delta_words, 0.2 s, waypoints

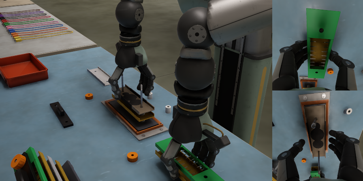R -20 402 806, 0 100 -1, 87 0 49, 68, tips 0 -46 145, 23 40 147, 0 40 147, -23 40 147. L 107 450 520, 0 100 0, -87 -1 -49, 46, tips 0 34 145, 23 -30 146, 0 -30 146, -23 -30 147. Base. Camera 488, -1 45 90, 100 1 0

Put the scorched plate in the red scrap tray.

R up 1 tipaway 0 close 3t500502500i500499500m500499500r500499500 L up 1 tipaway 0 close 15t500476494i500513497m500513497r500513497 B500500500
